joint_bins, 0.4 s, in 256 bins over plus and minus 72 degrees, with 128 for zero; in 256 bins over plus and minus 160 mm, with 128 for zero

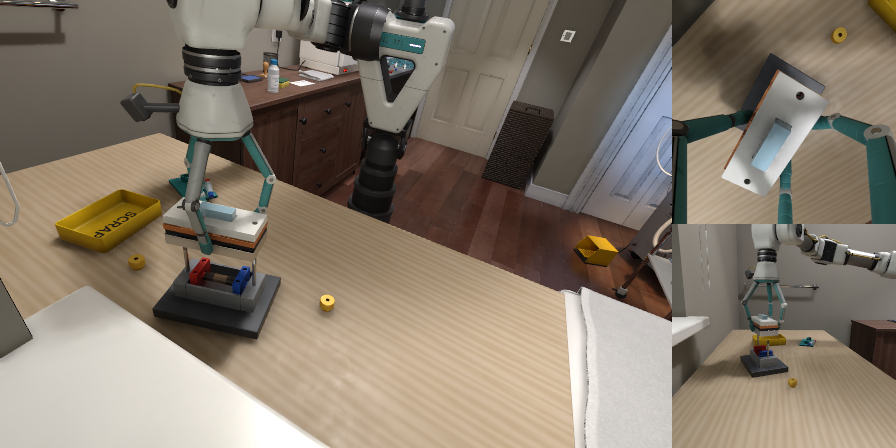R joints 108 22 -98 79 101 -89 -137, 707 -87 915, 0 0 -100, -98 -21 0, 62, tips 0 -46 199, 27 18 198, -28 18 199. Torso joints 256. Base. Camera 1042 172 1214, -80 -22 -55, -35 93 14

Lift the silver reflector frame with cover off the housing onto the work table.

130 136 129 149 128 129 140 68 128 128 128 128 128 128 128 128 128 128 128 128 128
